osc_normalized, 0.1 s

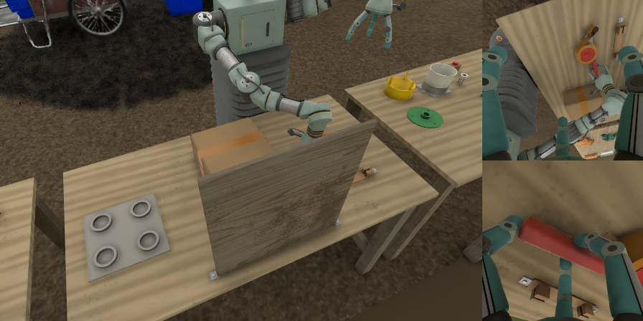R 617 -8 36, -3 0 -100, -15 99 1, 59, tips 0 -63 146, 17 17 149, -19 16 148. L 441 308 404, 9 -18 -98, 96 26 4, 142, tips 0 82 147, 71 -41 146, -71 -41 146. Base. Camera 1266 -568 921, -63 26 -73, 40 92 -2

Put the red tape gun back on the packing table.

[0.000, 0.000, 0.000, 0.000, 0.000, 0.000, 0.10, 0.000, -0.011, 0.000, 0.000, 0.000, 0.000, -0.008, 0.004, 0.001, 0.000, 0.000, 0.000, 0.000, 0.000, 0.000, -1.00, 0.000, 0.000, 0.000, 0.000, 0.000, 0.000, 0.000, 0.000, 0.000, 0.000, 0.000, 0.000]
